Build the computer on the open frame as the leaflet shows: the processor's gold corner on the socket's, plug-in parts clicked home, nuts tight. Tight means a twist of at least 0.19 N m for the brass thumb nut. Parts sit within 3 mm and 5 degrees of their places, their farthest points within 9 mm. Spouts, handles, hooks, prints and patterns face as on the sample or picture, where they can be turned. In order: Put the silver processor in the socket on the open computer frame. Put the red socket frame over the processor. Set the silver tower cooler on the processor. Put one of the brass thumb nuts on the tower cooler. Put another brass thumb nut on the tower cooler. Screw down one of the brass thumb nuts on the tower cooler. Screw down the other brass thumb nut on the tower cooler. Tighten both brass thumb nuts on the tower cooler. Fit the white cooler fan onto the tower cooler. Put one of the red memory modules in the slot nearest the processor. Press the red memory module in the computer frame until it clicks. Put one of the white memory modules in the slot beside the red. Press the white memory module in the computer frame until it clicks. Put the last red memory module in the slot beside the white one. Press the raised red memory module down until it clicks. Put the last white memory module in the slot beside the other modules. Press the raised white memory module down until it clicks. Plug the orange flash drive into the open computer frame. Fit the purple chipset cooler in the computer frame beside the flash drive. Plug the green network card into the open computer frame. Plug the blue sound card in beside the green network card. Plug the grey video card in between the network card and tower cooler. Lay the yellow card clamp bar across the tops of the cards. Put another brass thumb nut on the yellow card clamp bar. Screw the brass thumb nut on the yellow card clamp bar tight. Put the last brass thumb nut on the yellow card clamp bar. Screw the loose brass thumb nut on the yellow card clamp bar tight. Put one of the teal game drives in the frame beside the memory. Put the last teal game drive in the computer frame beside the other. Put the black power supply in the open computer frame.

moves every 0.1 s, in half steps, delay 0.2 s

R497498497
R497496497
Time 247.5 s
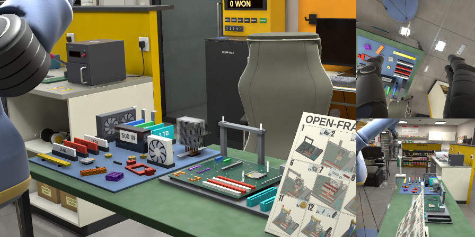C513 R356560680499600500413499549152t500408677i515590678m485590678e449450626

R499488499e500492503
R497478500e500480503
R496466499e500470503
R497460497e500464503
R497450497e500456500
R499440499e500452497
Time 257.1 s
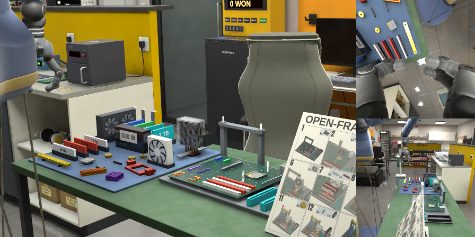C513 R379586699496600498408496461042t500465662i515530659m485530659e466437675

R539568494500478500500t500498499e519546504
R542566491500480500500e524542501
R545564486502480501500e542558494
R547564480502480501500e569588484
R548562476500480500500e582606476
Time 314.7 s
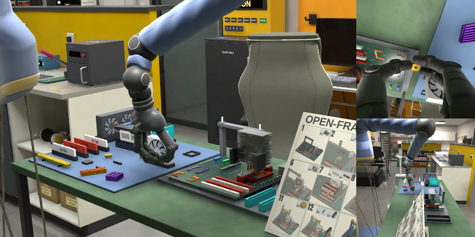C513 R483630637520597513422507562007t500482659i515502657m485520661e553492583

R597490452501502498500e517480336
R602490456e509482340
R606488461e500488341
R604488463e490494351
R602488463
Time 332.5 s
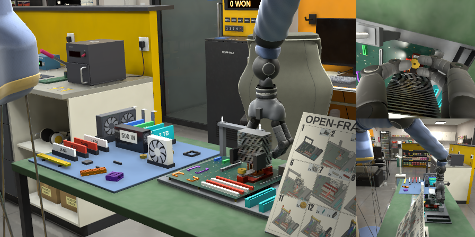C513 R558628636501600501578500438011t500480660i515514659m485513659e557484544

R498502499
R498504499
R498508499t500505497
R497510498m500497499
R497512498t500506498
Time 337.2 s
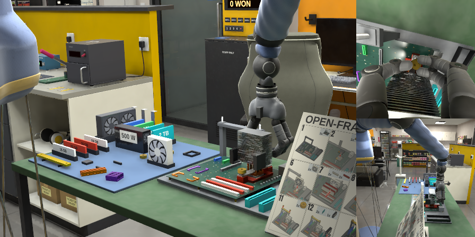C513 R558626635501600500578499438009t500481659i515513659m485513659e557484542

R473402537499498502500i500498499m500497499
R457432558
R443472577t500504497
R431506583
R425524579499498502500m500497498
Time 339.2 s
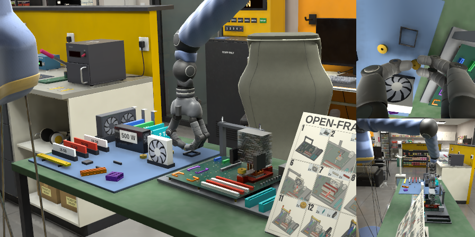C513 R500638686499600500580500440008t500481659i515512659m485512658e545494607

Re500502500
hold
hold
hold
R498504499
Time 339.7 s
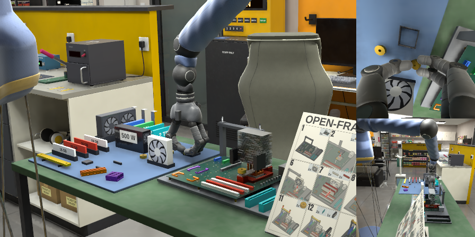C513 R500639686499600500580501440008t500481659i515512659m485512658e545494607

R497512500
R497514500
R497510500
R498506499
R498504499t500504498i500499500m500498499
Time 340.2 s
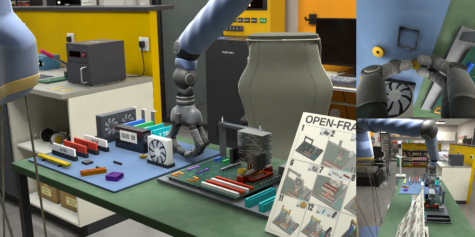C513 R500642686499600500580501440008t500481659i515512659m485512658e544496608

Rt500501499m500499500
Rt500499500i500501500m500501500
Rt500498500i500502500m500502500
Rt500496500i500504500m500504500
Rt500495500i500505500m500505500
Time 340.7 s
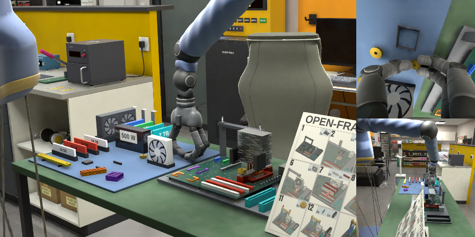C513 R500643686499600500580501440010t500480659i515513659m485513659e544497608

Rt500493500i500510501m500509501
Rt500496500m500508501
Rm500506501
Ri500503500
hold
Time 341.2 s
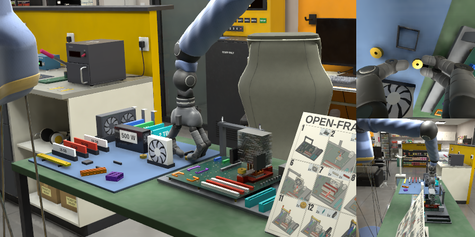C513 R500643686499600500580501440027t500473659i515524660m485523660e544497608

Rm500501500
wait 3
R501498496
R505500494t500505499i500496500m500496500
Rt500506499i500495500
Rt500505500m500495500
R497496498t500503500i500495500m500495500
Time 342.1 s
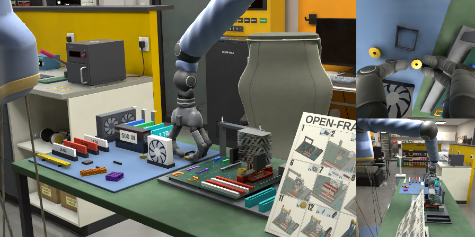C513 R500644686499600500580501440027t500474659i515524660m485524660e544497607

Rt500502500i500495500m500495500
Rt500503500i500495500m500495500
Rt500503500i500495500m500495500
Rt500499500i500500501m500495500
Rt500500499i500499499m500500499
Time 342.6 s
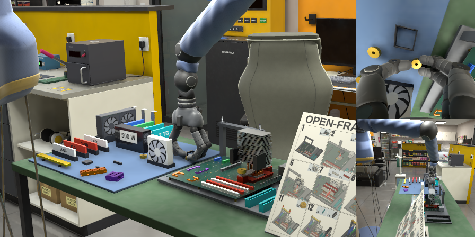C513 R501644686499600500580501440013t500480659i515516660m485516660e544497607

R498498499t500503498i500498499m500499499
Ri500498498
R498494499
R498490499
R498484499m500498499
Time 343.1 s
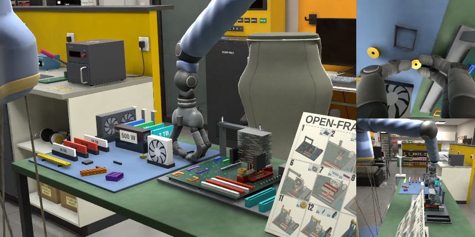C513 R501644685499600500580501440012t500480658i515516660m485515660e544497607

R497480498t500503499i500496499m500497499
R496474499
R496474499
R497480500t500504499m500496498
Ri500496498
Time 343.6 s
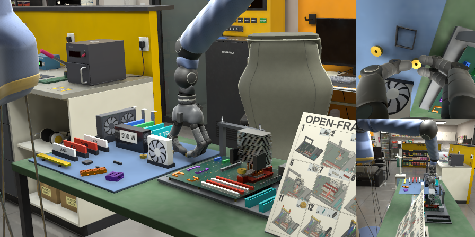C513 R501639686499600500580501440012t500481658i515516661m485515660e545494606

hold
R497498498
hold
Rt500504498
R506486489
R519470474
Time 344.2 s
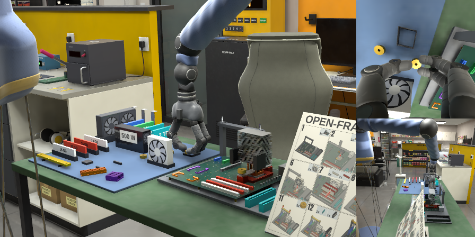C513 R501638685499600500580501440012t500481658i515516661m485515660e545494605

R535452456i500495497
R548438441m500495497
R557432435
R565432439e526464415
R573434445498502499500e522464417
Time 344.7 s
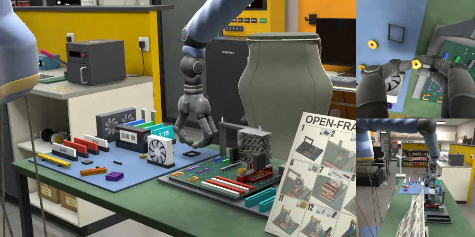C513 R509628676500600501580501440012t500481658i515516661m485515660e552487589

R577436453e518468419
R580438455
R586440457498502499500
R586446454
R586450447
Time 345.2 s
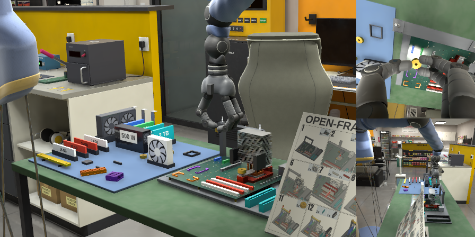C513 R527613663500600501580501440012t500481658i515516661m485515660e556480570

R582462436
R576476424500502497500e498496414
R560508422
R545544429
R530574445
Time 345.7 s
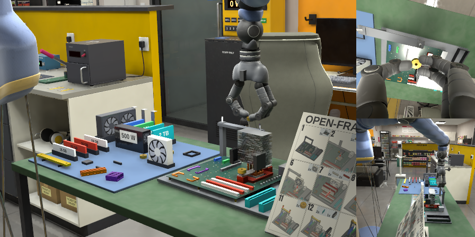C513 R551603646500600501579500438012t500481658i515516661m485515660e557478543

R515586469
R505580486
R500564493
R498538496e501506516
R495514496
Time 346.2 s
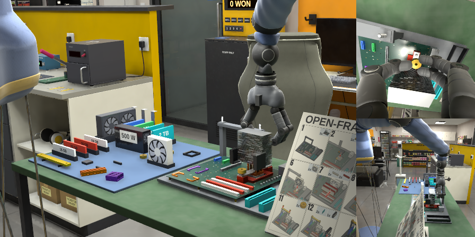C513 R558623636501600500579499439012t500481658i515516661m485515660e557483542

hold
R497496498
hold
R497502500
R496510499500502500500
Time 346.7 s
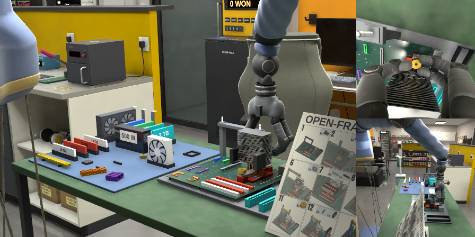C513 R558626635501600500579499438012t500481658i515516661m485515660e557483543

R497514498
R497512498
R498508499
R497504500
R497502500
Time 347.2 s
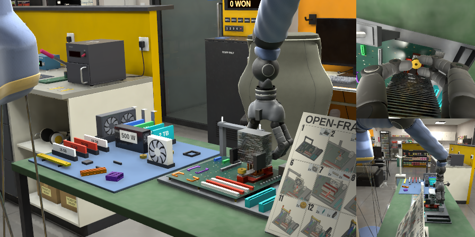C513 R558630636501600500578499438012t500481658i515516661m485515660e557484545

R496502499
R497502498
hold
hold
hold
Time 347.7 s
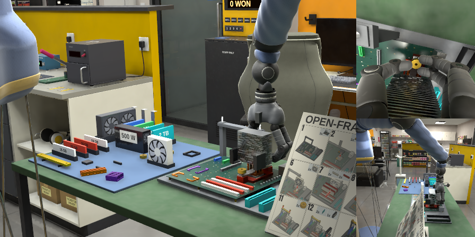C513 R558631636501600500578499438012t500481658i515516661m485515660e557485545

R498498499
R498500499t500503499m500494496
R497502500
R496502499
hold
hold
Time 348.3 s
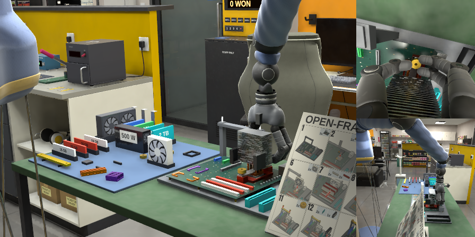C513 R558632636501600500578499438012t500481659i515515660m485515660e557485546

Rt500502500i500498499m500497499
Rt500501500i500499500m500499500
Rt500498500i500502500m500502500
Rt500497500i500503500m500503500
R498498499t500495500i500504500m500504500
R498498499t500494500i500508500m500508500
Rt500496500
hold
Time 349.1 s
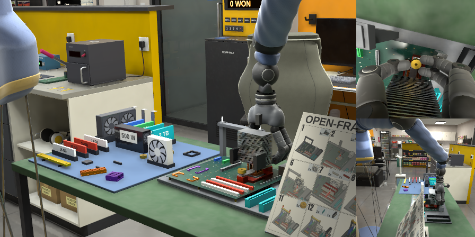C513 R558633636501600500578499438022t500476659i515520660m485520660e557485546

hold
hold
R498488499
R498476499
R497468498
R497468498
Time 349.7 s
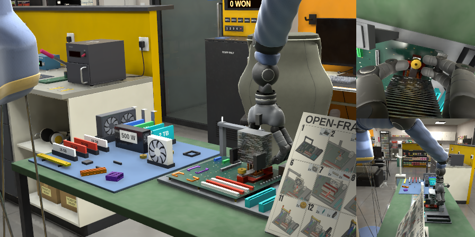C513 R558631636501600500578499438028t500473659i515525660m485524660e557485545

R498474499
hold
hold
hold
hold
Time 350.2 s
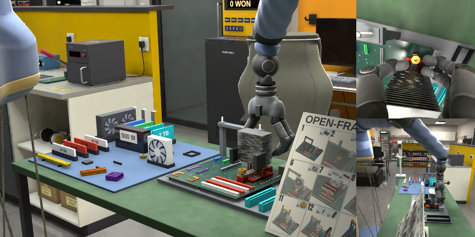C513 R558626635501600500578499438029t500473659i515525660m485524660e557484543

Rm500501500
Rt500489507i500512507m500512507
Rt500458514i500542515m500542515
Rt500432507i500573507m500574507
Rt500423490i500578492m500578492
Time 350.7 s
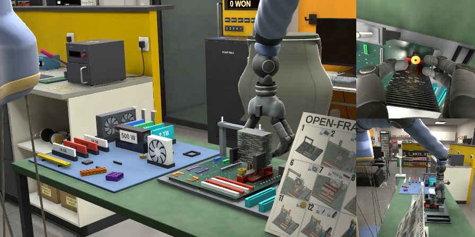C513 R558626635501600500578499438042t500467663i515532665m485531665e557484543

Rt500448484i500552485m500552485
Ri500524488m500524488
Rt500492495
Rt500497498i500503498m500503498
R497492500
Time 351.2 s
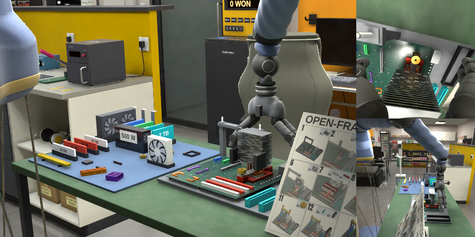C513 R558626636501600500578499438152t500382657i515617661m485617661e557484543

R498472499
R501448496500502500500
R513432482500504500500
R528430469500508500500
R547462450500512500500
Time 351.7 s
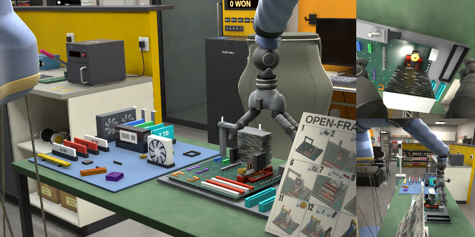C513 R558620635501600500578500437152t500381656i515619660m485618660e557483540

R561496438500512500500
R558518424500512500500
R546524420500512500500
R528538431500510500500
R514550453498508499500
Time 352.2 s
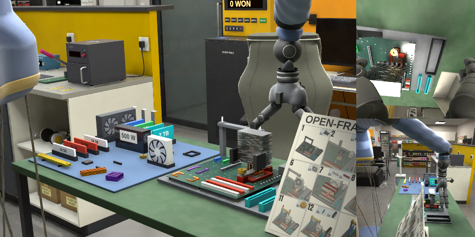C513 R573617618500600501570500429152t500381656i515619660m485618660e554482522

R503552475
R499542492
R498522496
R498504499
hold
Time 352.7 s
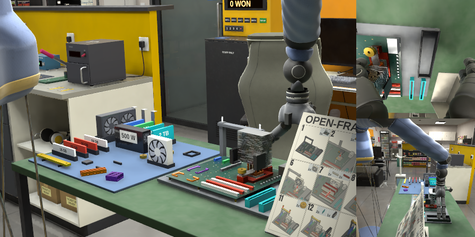C513 R575628611501600500568499426152t500381656i515619660m485618660e554484522

hold
hold
hold
R497498500
hold
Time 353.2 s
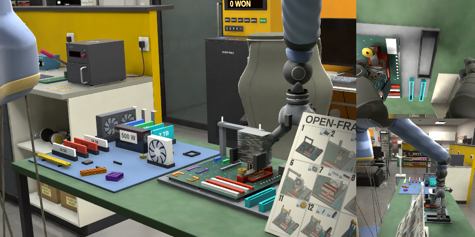C513 R575628611501600500568499426152t500381656i515619660m485618660e554484521

R496496499
hold
hold
R498504499e505496514
R497512500
R497514500
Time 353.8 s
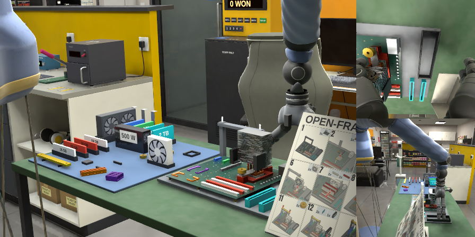C513 R575629611501600500568499426152t500381656i515619660m485618660e554484522

R494514501
R493510512
R492506524
R500504527
R511502526
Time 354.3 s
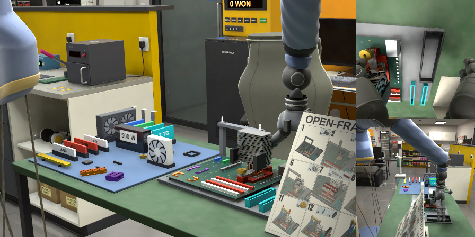C513 R574632614500600500568500427152t500380655i515619660m485618660e555484526

R523500517t500502502
R528498506
R527498490t500504503
R521498478
R509498467t500505504
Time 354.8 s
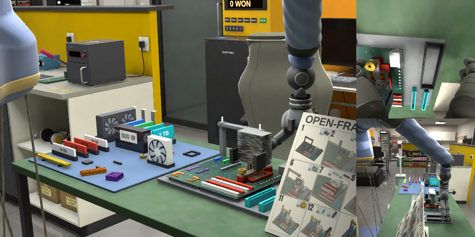C513 R580633618500600501568500427152t500378654i515619660m485618660e556484530

R497498463
R482500467t500506505
R473502475
R468502489
R468502503t500506504
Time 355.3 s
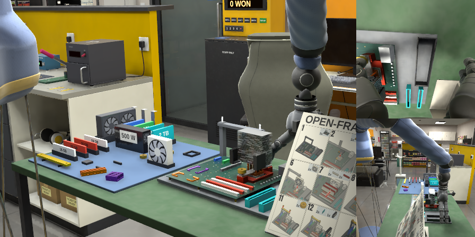C513 R579633611500600502567501426152t500380656i515619660m485618660e555484523

R473502517
R481502526
R497504528t500503503
R509504524
R521502515
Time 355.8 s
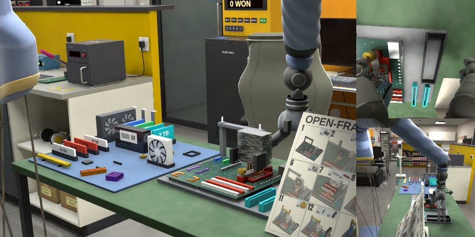C513 R575633615499600502568502426152t500382657i515619660m485618660e555485526

R528500506t500504503
R527500490
R521500478
R509500467
R497500463
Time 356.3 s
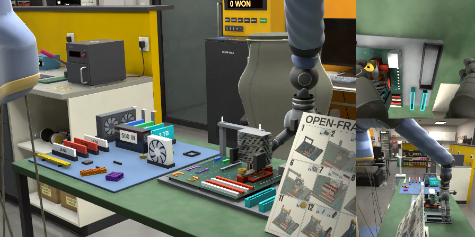C513 R580633617499600502568502427152t500380656i515619660m485618660e556485530

R482502467
R473502475
R467502491t500506505
R465502504
R474504515t500505504e508496536
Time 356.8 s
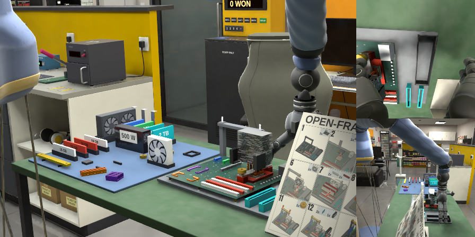C513 R578633611499600502567502426152t500381656i515619660m485618660e555485523

R482504524e509498549
R497502528
R509504524
R521504515t500503503
R528502506t500503503
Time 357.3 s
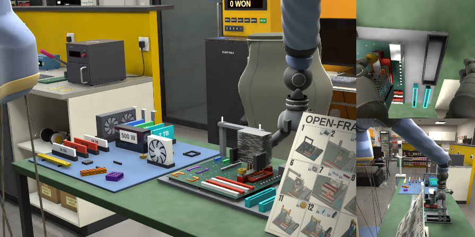C513 R575633617499600502568502427152t500382657i515619660m485618660e556484528

R527502490t500504503
R522500477
R509500467
R497500463t500506504
R483502470
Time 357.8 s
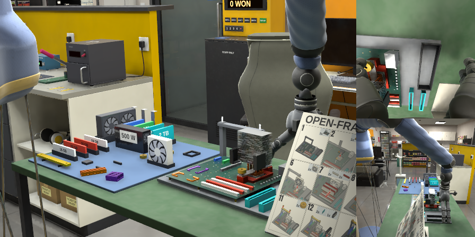C513 R581633615499600502567502426152t500380656i515619660m485618660e556484528

R474502478t500506504
R467502491
R466504502
R474504515
R482504524
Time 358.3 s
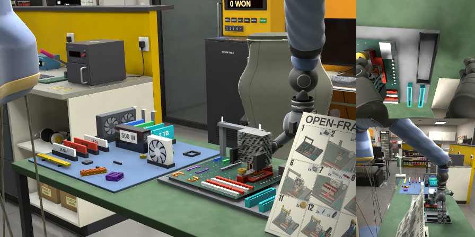C513 R576633611499600502567502426152t500382657i515619660m485618660e555484523

R494504528t500503503
R508504526
R520502517t500503503
R528502506
R527502490
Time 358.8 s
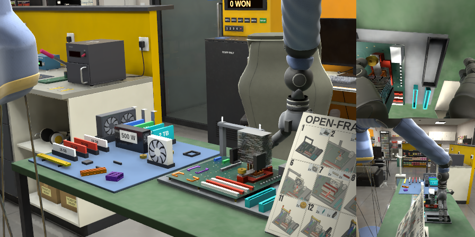C513 R576633617499600502568502427152t500381656i515619660m485618660e556485528

R522500477
R509500467
R497500463
R484502468t500506505
R472502477t500507505
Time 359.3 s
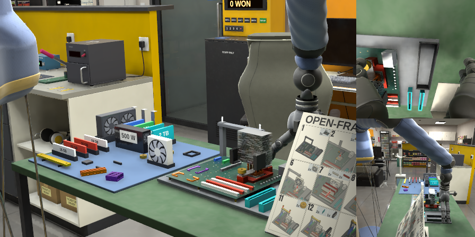C513 R581633614499600502567502426152t500380656i515619660m485618660e555485528

R467502491
R468504503
R475504517
R482504524
R494504528
